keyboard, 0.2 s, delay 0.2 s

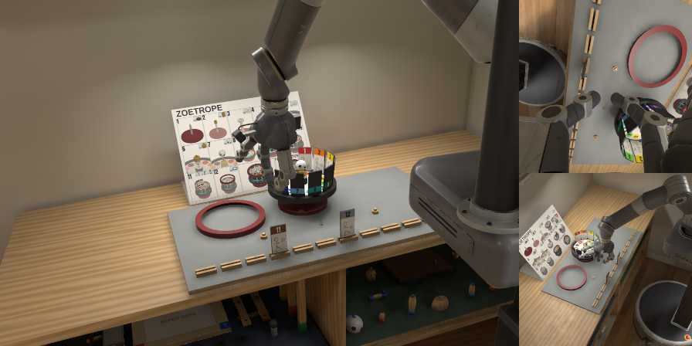R 2 463 1013, -6 99 10, -47 -11 88, 16, tips 0 -21 175, 30 124 157, 0 19 178, -30 124 157. Base. Camera 1414, -3 40 92, 100 7 0

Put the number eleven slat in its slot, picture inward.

> f30 s8 e2
